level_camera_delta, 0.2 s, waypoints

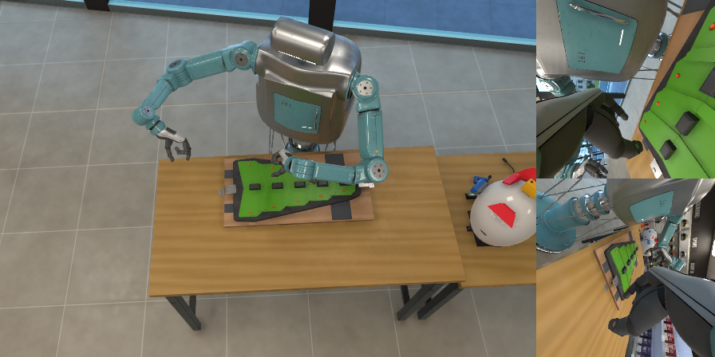R -391 1599 969, 6 82 -57, 100 -4 4, 29, tips 15 17 125, 15 78 125, 6 44 74. L -18 1595 918, -60 80 -2, 4 1 -100, 29, tips 15 -16 124, 15 -77 125, 6 -44 74. Base. Camera 2601, -2 88 48, 100 2 0

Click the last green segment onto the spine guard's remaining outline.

done
